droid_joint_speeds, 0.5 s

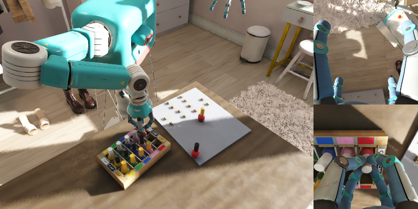R joints 90 112 -102 140 90 -67 25, 280 -417 76, 3 -1 -100, 94 33 2, 10, tips 0 -10 122, 11 0 122, 0 14 123, -12 0 123. L joints 114 57 -83 87 -63 98 -35, 476 194 302, 0 0 -100, 0 -100 0, 126, tips 0 73 123, 73 0 123, 0 -73 123, -73 0 123. Torso joints 375. Base. Camera 518 -907 692, -25 69 -68, 94 33 -1

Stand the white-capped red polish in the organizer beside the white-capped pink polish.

[-0.01, -0.01, -0.01, -0.01, -0.01, 0.01, 0.00, 1.00, 0.000, -0.006, 0.007, 0.008, 0.000, 0.008, 0.000, 0.010, 0.010, -0.010, 0.000, 0.010, 0.00, 0.00, 0.00, 0.00, 0.00, 0.00, 0.00, 0.00, 0.000, 0.000, 0.000, 0.000, 0.000, 0.000, 0.000, 0.000, 0.000, 0.000, 0.000, 0.000, 0.000, 0.000, 0.000, 0.000]
